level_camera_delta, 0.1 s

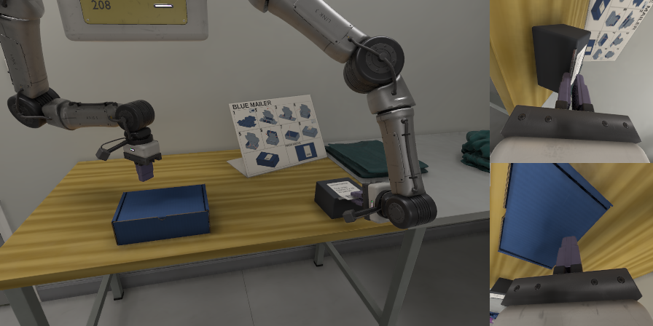R -285 341 701, 0 100 0, -84 0 55, 0. L 318 395 665, -25 34 91, -9 -94 33, 7. Base. Camera 480, 0 40 92, 100 1 0

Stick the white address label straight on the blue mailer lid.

R500500500500500500504 L500500500500500500493 B500500500
